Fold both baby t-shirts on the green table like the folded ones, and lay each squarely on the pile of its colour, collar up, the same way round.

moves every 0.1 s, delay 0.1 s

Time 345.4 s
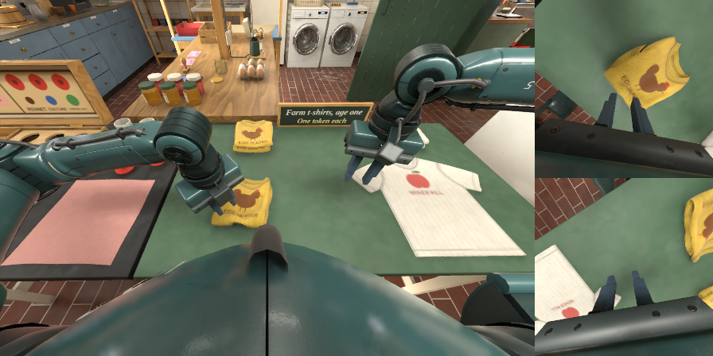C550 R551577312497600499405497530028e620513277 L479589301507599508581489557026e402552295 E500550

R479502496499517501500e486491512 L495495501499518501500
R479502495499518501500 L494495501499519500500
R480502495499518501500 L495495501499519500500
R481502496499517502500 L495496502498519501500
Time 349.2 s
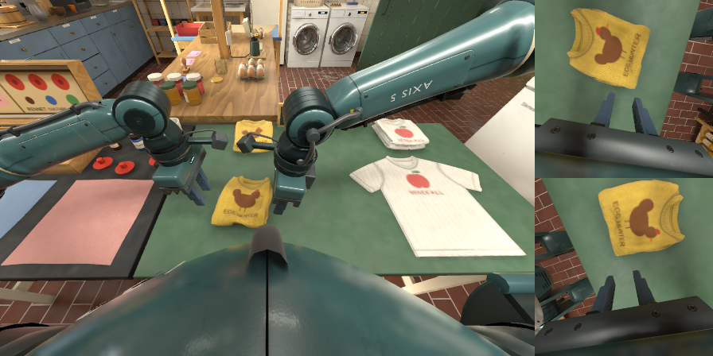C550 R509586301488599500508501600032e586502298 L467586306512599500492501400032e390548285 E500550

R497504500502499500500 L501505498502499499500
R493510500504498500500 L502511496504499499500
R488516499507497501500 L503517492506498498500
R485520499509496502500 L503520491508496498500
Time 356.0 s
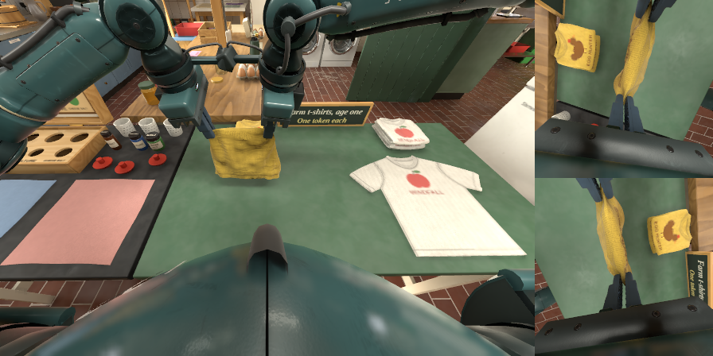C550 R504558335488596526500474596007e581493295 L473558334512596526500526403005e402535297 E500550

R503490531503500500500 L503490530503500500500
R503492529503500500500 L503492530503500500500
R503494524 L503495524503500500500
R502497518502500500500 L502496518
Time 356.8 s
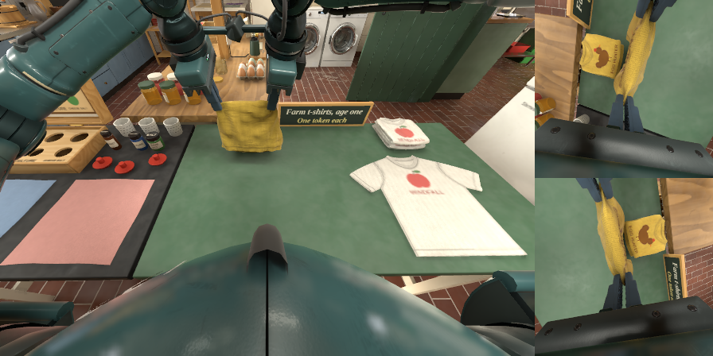C550 R506554351487594530500469595007e579496297 L475554350512595530500530405005e408533301 E500550

hold
hold
hold
hold
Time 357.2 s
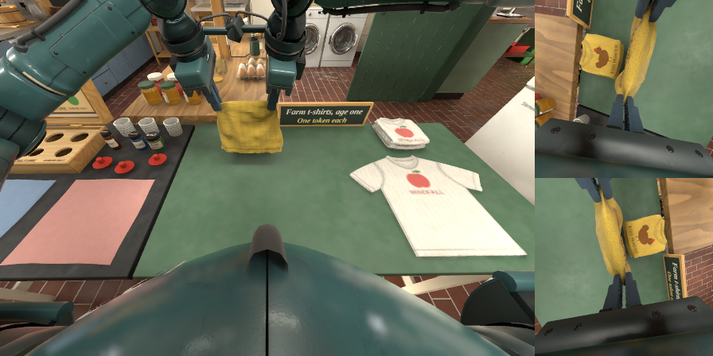C550 R506554351487594530500469595007e579496297 L475554350512595530500530405005e408533301 E500550

hold
hold
hold
hold
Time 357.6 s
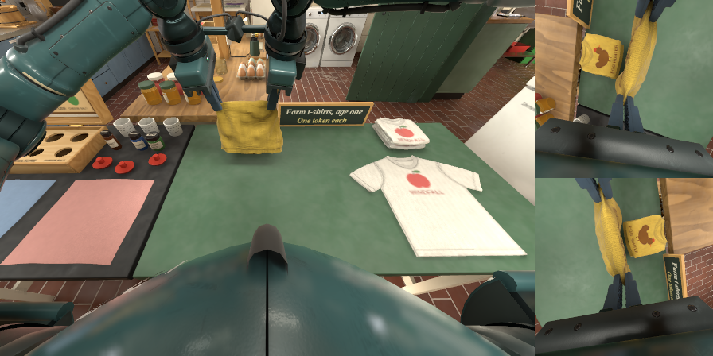C550 R506554351487594530500469595007e579496297 L475554350512595530500530405005e408533301 E500550

hold
hold
hold
hold
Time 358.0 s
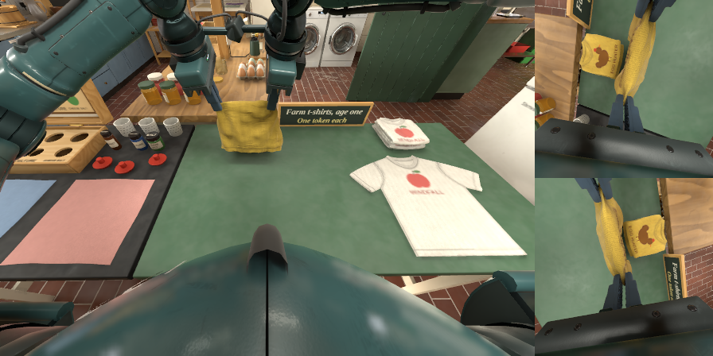C550 R506554351487594530500469595007e579496297 L475554350512595530500530405005e408533301 E500550

hold
hold
hold
hold
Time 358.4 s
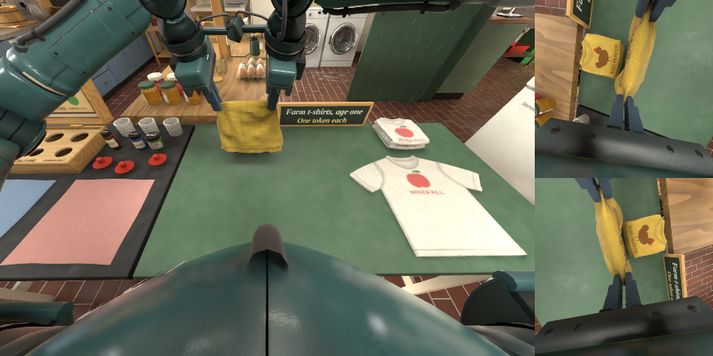C550 R506554351487594530500469595007e579496297 L475554350512595530500530405005e408533301 E500550

R500499506502500500500 L500499507502500500500
R500498513503500500500 L500499514503500500500
R500498521505500500500e493499502 L500498521505500500500
R500498527506500500500 L500498526506500500500
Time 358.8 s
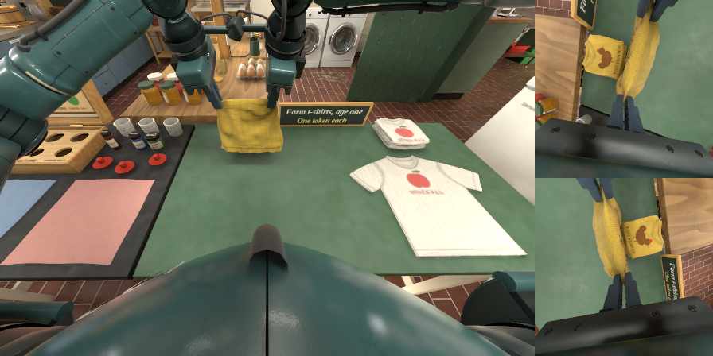C550 R506553354487594533500467594007e577496298 L475554354512594533500533406005e409533302 E500550

R500497529507500500500 L499498528507500500500
R500498529508500500500 L499498529508500500500
R500498529508500500500 L500499529508500500500
R500498529508500500500 L500499529508500500500
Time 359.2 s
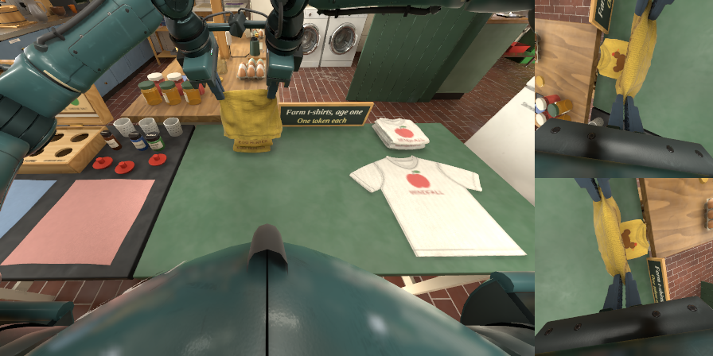C550 R506552367488590543500457590007e574498300 L475553366512590542500542409005e412533303 E500550

R500499530508500500500 L500500529508500500500
R500500529508500500500 L500500529508500500500
R500501529508500500500 L500501529508500500500
R500500529509500500500 L499501529509500500500
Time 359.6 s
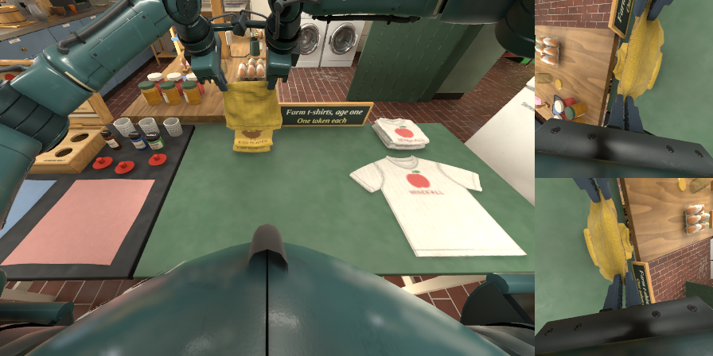C550 R506552379488584552500447585007e570502302 L475553378512585552500552415005e415534305 E500550

R500502529509500500500 L500502529509500500500e505501502
R501502529509500500500 L499503528509499500500
R501503529510500500500 L500503528510500501500
R500504529510500500500 L500505528510500501500
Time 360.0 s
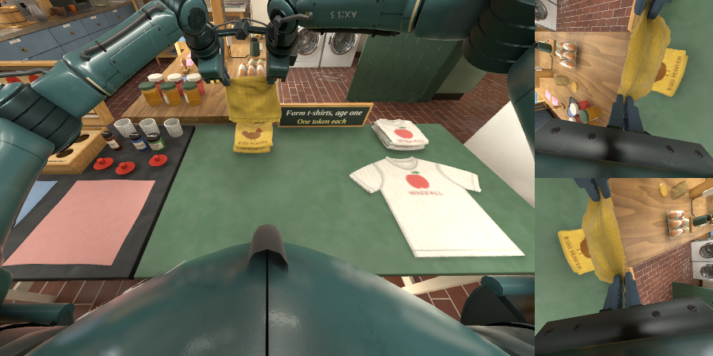C550 R506554391488577562499437578007e566506305 L475555391512578562500562422005e418536306 E500550

R500505528510500500500 L499505529510500500500
R500505528509500500500 L499506528509500500500
R500507527508500501500 L499508526508500500500
R500509526508500501500 L500509525508500500500
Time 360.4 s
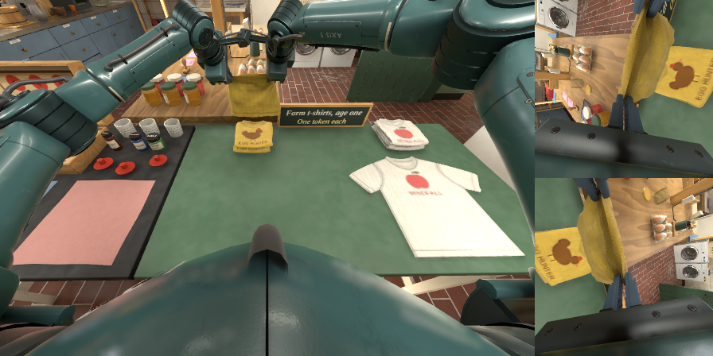C550 R506556403488568572499427569007e561512307 L475557403512569572500572431004e422538307 E500550

R500509521507500500500 L500509520508500500500
R500507514506500500500 L499507513506499500500
R500504506 L500504506
R500501502 L500501502501500500500
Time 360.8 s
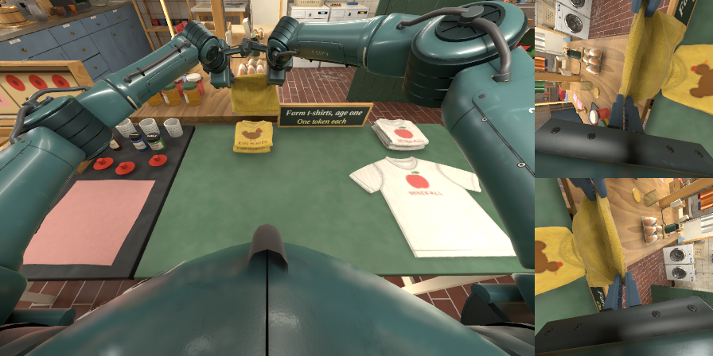C550 R506560411487562578500422562007e558517308 L475561410512562578500578438004e425541308 E500550

hold
hold
hold
hold
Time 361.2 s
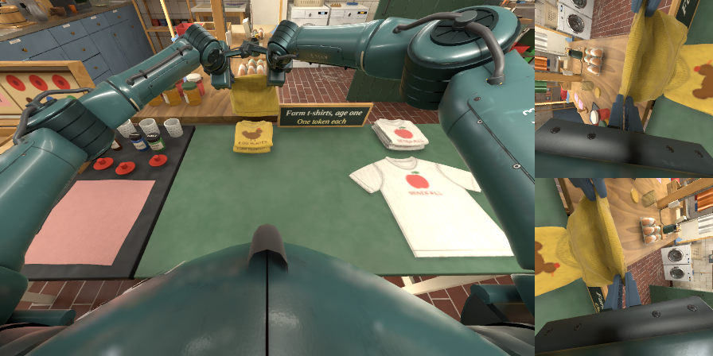C550 R506560411487561578500421562007e558517308 L475561410512562578500578438004e425541308 E500550

hold
hold
hold
hold
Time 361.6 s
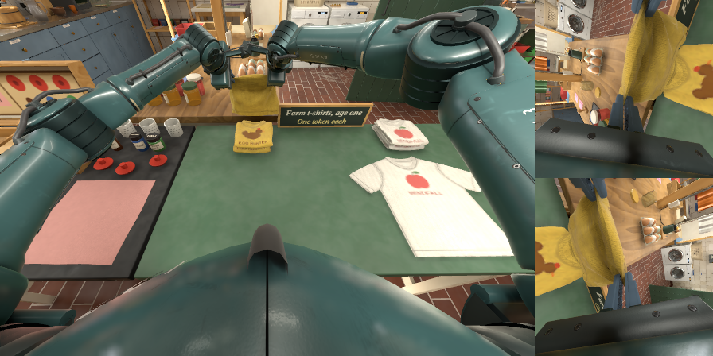C550 R506560411487561578500421562007e558517308 L475561410512562578500578438004e425541308 E500550

hold
hold
hold
hold
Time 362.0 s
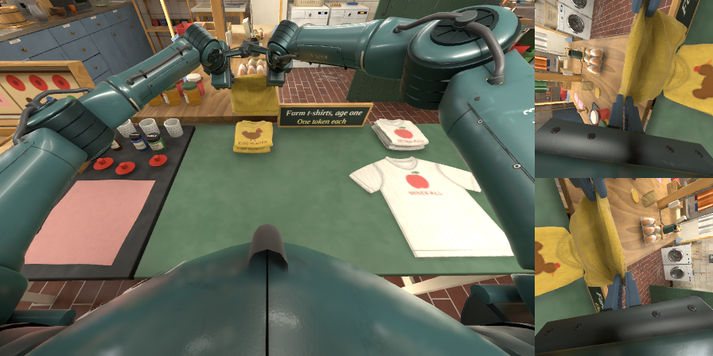C550 R506560411487561578500421562007e558517308 L475561410512562578500578438004e425541308 E500550

hold
hold
hold
hold
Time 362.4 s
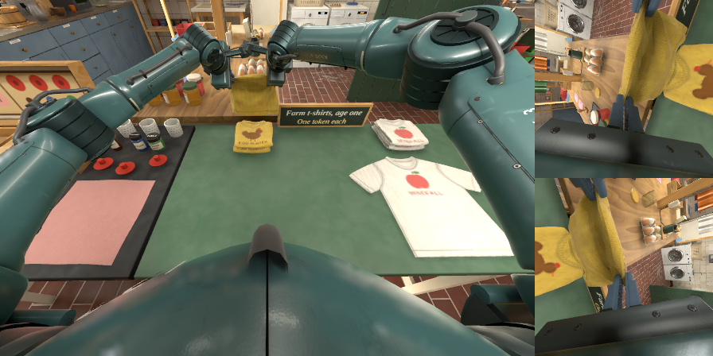C550 R506560411487561578500421562007e558517308 L475561410512562578500578438004e425541308 E500550

hold
hold
hold
R500504498501500500500 L500503498501500500500
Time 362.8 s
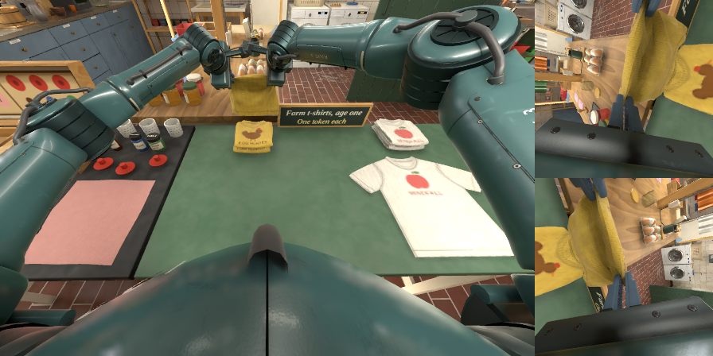C550 R506560411487561578500421562007e558517308 L475561410512562578500578438004e425541308 E500550

R500509495 L500508495
R500514491501499500500 L500513491502501499500
R499516487501499501500 L500516488
R500518485502499501500e509494498 L500517486502501499500
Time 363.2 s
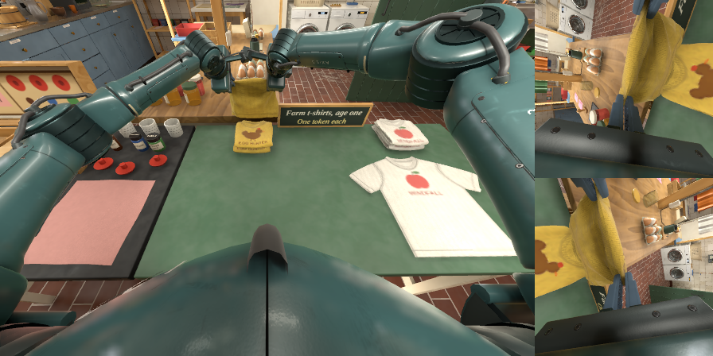C550 R506565408486560579499421561007e562516308 L475565408513560579500580440004e420545306 E500550

R500517484502500500500 L501517485502500500500e485510493
R501517484502500500500 L501517484502500500500
R501516484e511503501 L500516484502500500500
R500518484501500500500e513510502 L500518484
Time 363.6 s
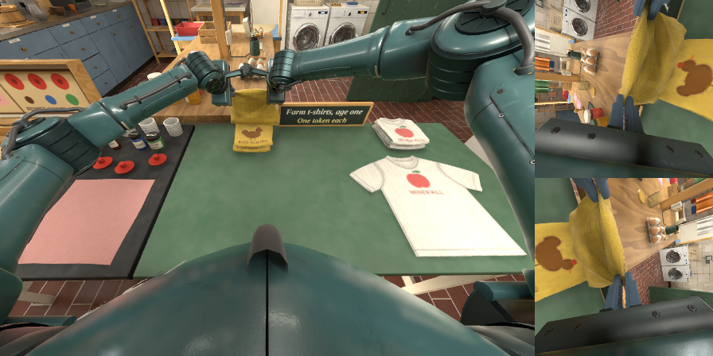C550 R506571402486558580500419558007e565514307 L475571401514558581501581442004e414549303 E500550

R500517485502500500500e511510502 L501517485502500500500
R500517485502500500500 L500517485
R500517484502500500500 L500517484502500501500
R499517484 L500517485502500501500
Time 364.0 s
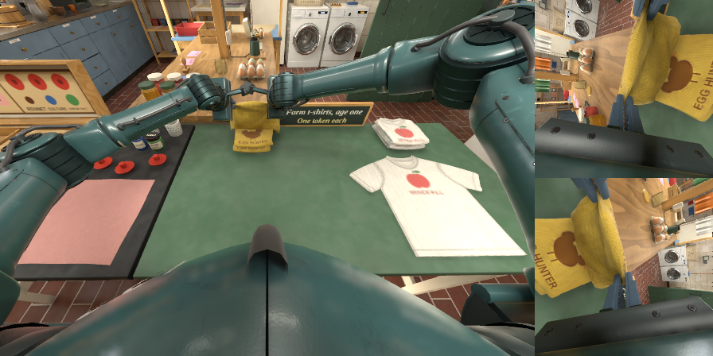C550 R506578395485556582500417556007e570518308 L475578394514556582501583444004e410553300 E500550

R500517485501500500500 L501518485502500500500
R500518485502500500500 L500518485
R500518484 L500518484501500500500
R500517484 L501517484
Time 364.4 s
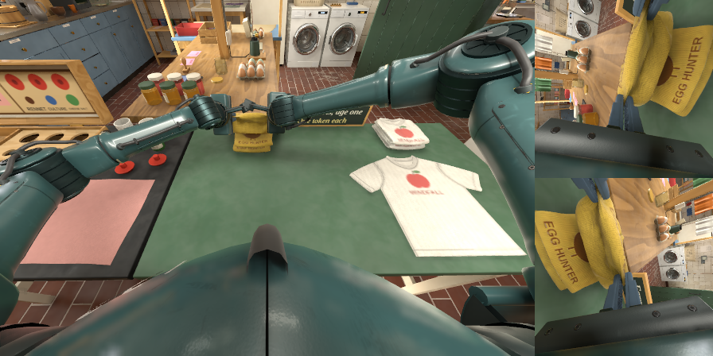C550 R506586388485554583500416554007e572522308 L475586388514554583500584446004e407558296 E500550

R500517485501501500500 L501517485501500500500
R500518485 L501517485
R500517485e500507501 L500517485501500500500
R501513487 L500513487
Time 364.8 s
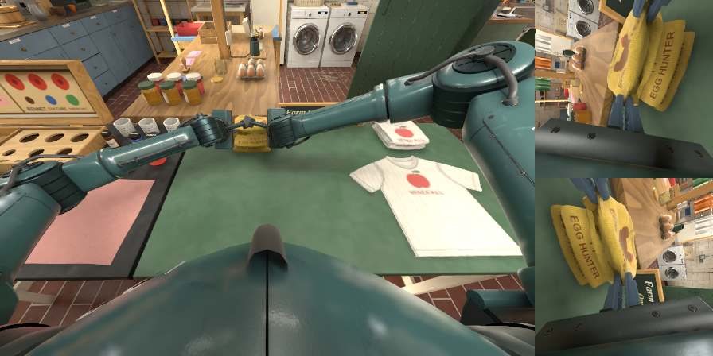C550 R506593382486553584500415553007e573526309 L476593381514553584501584446004e405563293 E500550

R500510490 L500509490
R500506495 L500506495
L500502499
hold
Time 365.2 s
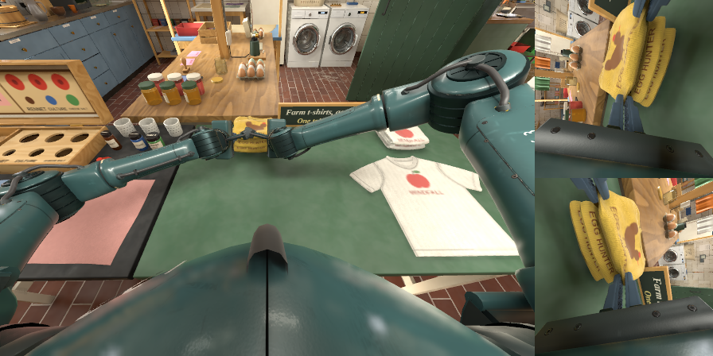C550 R506596378486553584500415553007e573527309 L475596377514552584501585447004e404565291 E500550

hold
hold
R500494498499500500500 L500495498499500500500
R500489495497500499500 L500489495497500500500
R501484489495500499500 L500484490495500500500
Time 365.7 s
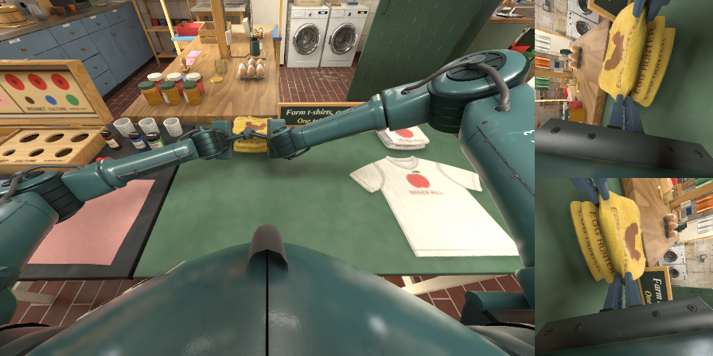C550 R506595378486554583500416554007e574525308 L476595377514554583501584446004e403563292 E500550

R501483483493499500500 L501482484493500500500
R502483479493500500500 L503483479493500500500
R503486476494500500500e508481494 L504486476493500500500
R504491475494500500500e508483494 L504491475494500500500
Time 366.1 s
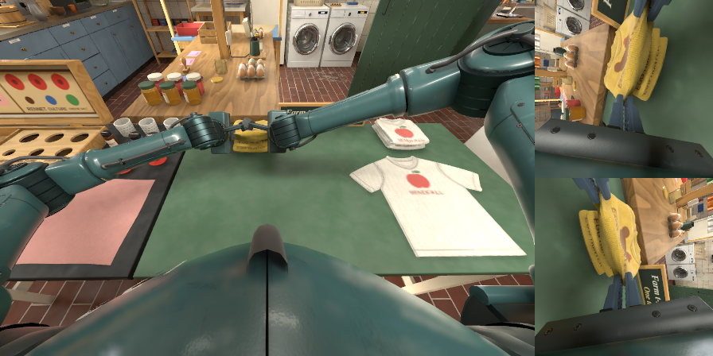C550 R506588370486561578500421562007e577517306 L476588369514561578500579438004e401559292 E500550

R505494474494500500500e509486494 L504493474494500500500
R505498472494500500500 L505498472494500500500
R505502472494500500500 L506502472494500500500e498496500
R505505472494500500500 L506505472494500500500
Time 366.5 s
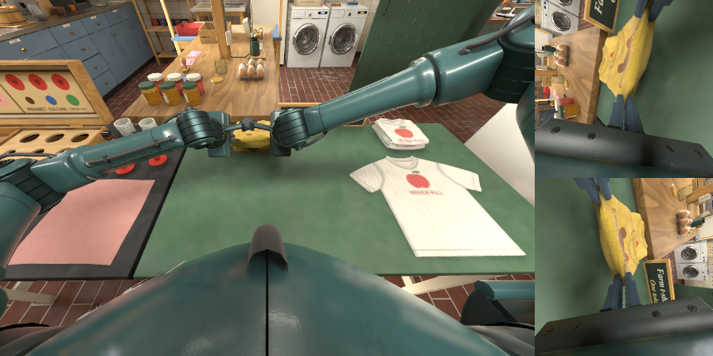C550 R508586359486568572500427569007e582512304 L478586358514568572500573431004e400557292 E500550

R506506473495500500500 L506506474495500500500
R506508473495500500500 L506509474495500500500
R505510474495500500500 L507510474495500500500
R505513475495500500500e502501499 L506512474496500500500
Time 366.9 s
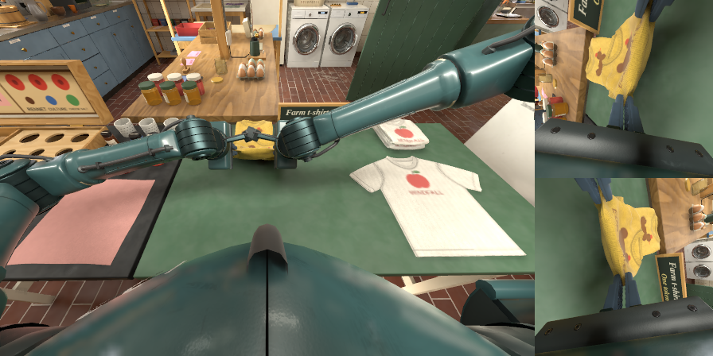C550 R511589347485573567500432574007e585513303 L480589346514573567500568426004e400559291 E500550

R505515476496500499500 L505515475496500500500
R504515477497500499500 L504516477496500500500
R504517477497500500500 L505517478496500500500
R504518478496500500500 L504517478497500500500
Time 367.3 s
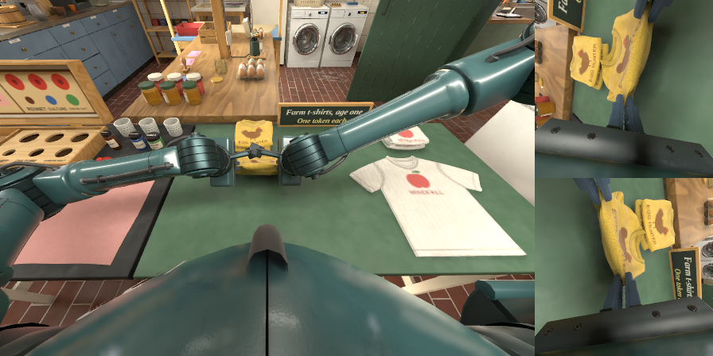C550 R512595337486576563499436577006e586515303 L482595336514577563501563423004e401562290 E500550

R504518477496500500500 L503518477497500500500
R503517478496500500500 L503518478496500500500
R502517479496500500500e496509503 L503518479496500500500
R502515483 L502514483497500500500
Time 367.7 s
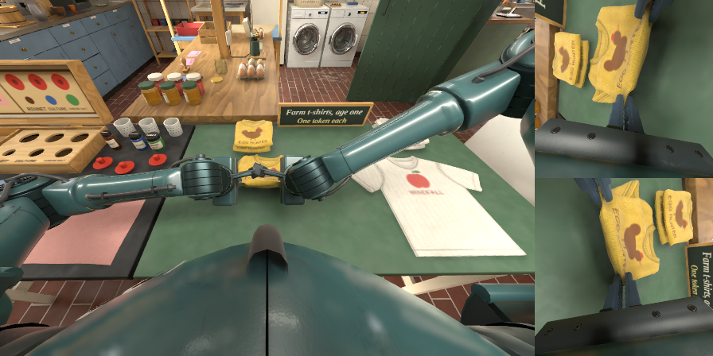C550 R514602327486580559500441581006e585519305 L484603326514580559501559419004e401567288 E500550

R501511487498500500500 L500511487
R500506493 L500506493
L500502498499500500500
hold
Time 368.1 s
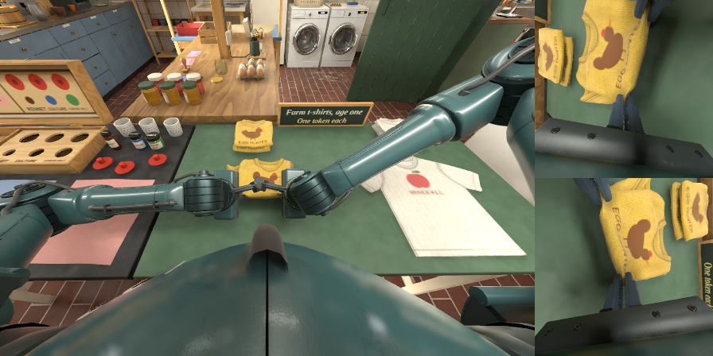C550 R514606323486581557500443582006e585521305 L484606322514581557501558418004e401569287 E500550

hold
hold
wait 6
R500502502 L500502502
R500503504 L500503504
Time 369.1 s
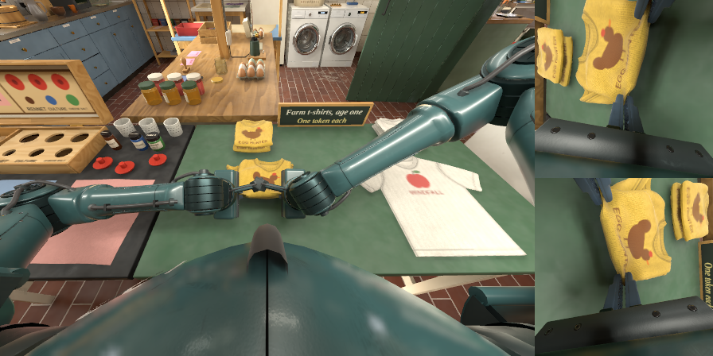C550 R514606323486581557500443582006e585522305 L484606322514581557501557418004e401569287 E500550

R500504507 L499504507
R500504509 L499504509
R500503510 L499503510
R500502510 L500502510
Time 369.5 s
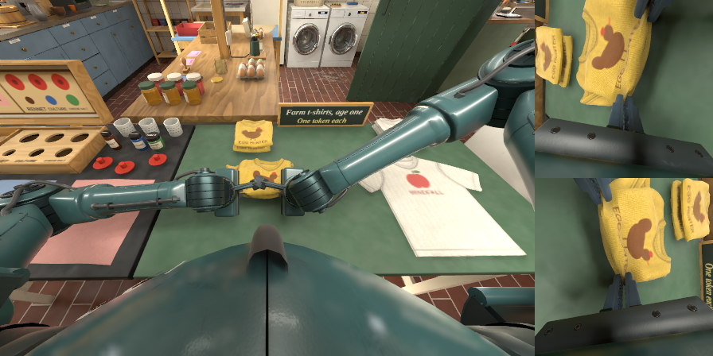C550 R514608326486581557500443582006e585522305 L484608325514581557501557418004e401569287 E500550

R500501509 L500501509
R500501506 L500501506
R500500503 L500500503
R500500501500500500513 L500500501500500500516
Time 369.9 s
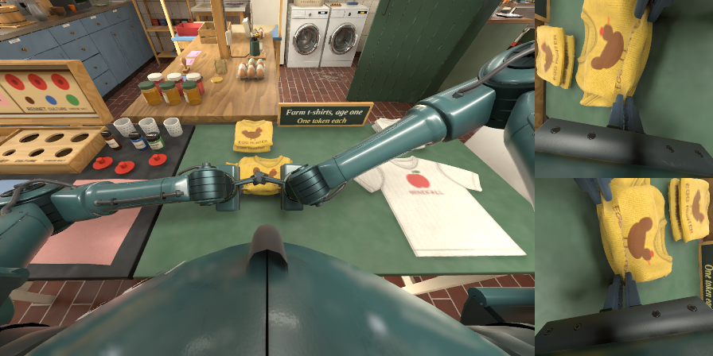C550 R514608329486581557500443582006e585523305 L484608328514581557501557418004e401568288 E500550

R501497498 L499497498
R501494496 L499494495
R502490493 L498490493
R502487491e501488497 L498488491e497492502
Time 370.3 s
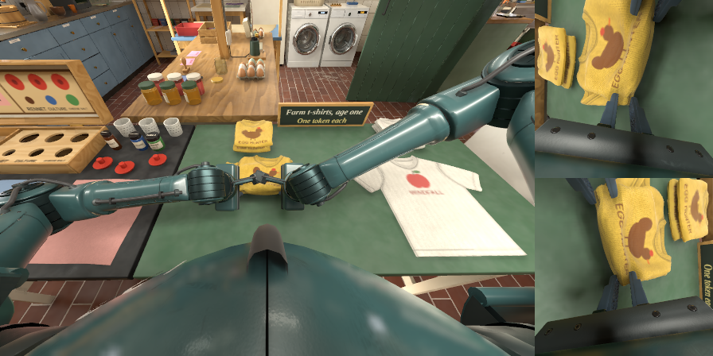C550 R514607328486581557500443582019e586521305 L483607327514581557501557418020e401568288 E500550

R502486490 L498486490
R502487490 L498486490
R502492494 L499491494
R501497498
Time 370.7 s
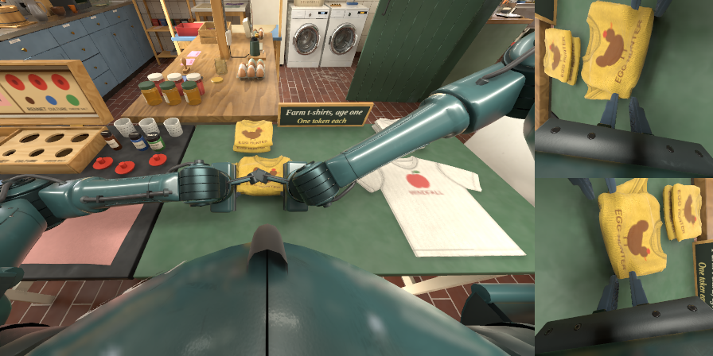C550 R515601324486581557500443582019e587517303 L482601323514581557501557418020e400565288 E500550

L500500500
R500500500
R500499501 L500499501
R501495506498500500500 L501495506498500500500
R502490514495500500500 L503490514495500500500
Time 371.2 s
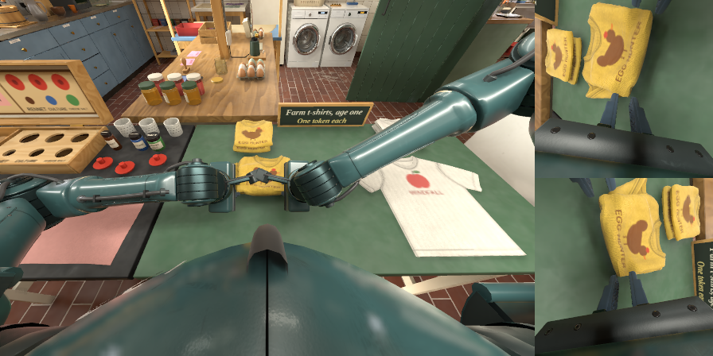C550 R516600324486581556500443582019e588516303 L482601323514581556501557418020e400564289 E500550

R503487523493500500500 L505487524493500500500
R503486530491500500504 L506485532491500500504
R503488535489500500500 L506488536489500499500
R504493536488500500500 L506494537488500499500
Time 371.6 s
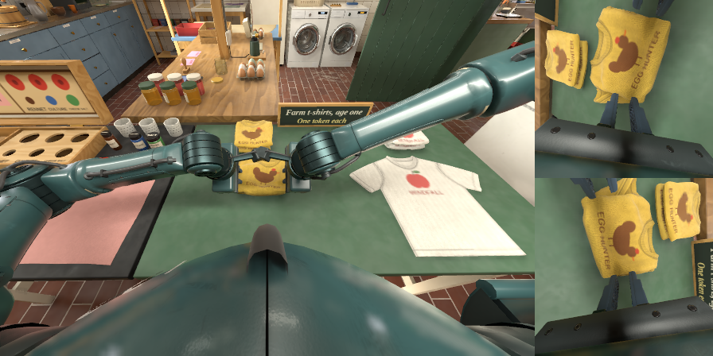C550 R517595335486587547499453588023e591511300 L484595335513587547500547412024e405559295 E500550

R504498535488500501500 L506499538488500499500
R503503534487500501500 L506502538487500499500
R503506534487500500500 L506506537487500500500
R503508533488499499500 L505508537489500500500
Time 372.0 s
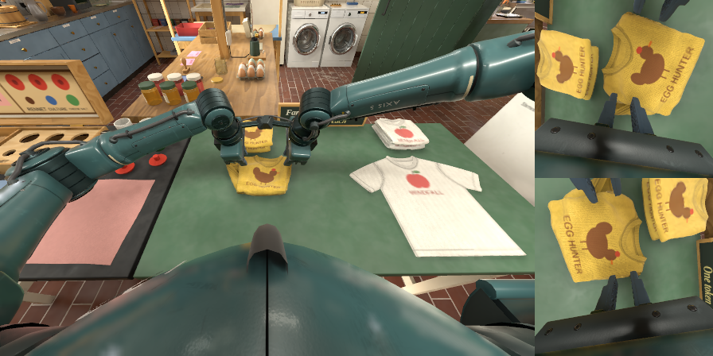C550 R519595350486595529500471596023e588515303 L487595351514595529501529404024e416557302 E500550

R503508526491499500500e485514509 L504508530491500500500
R502507518494500500500 L502507521494500500500
R501503510 L501504511
hold
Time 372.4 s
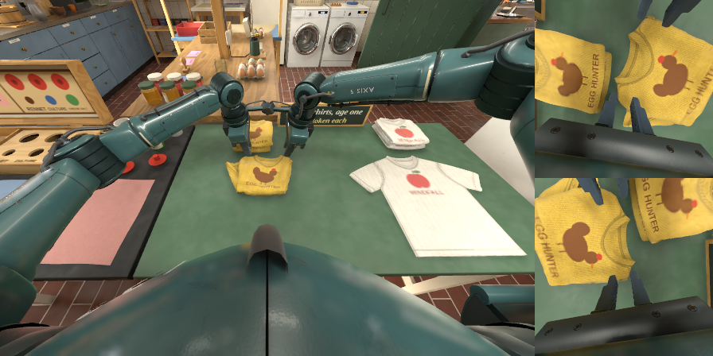C550 R520598360486598517500483599023e583520305 L489598362514598517500517401024e424555305 E500550

hold
L499500500500500500500
hold
hold
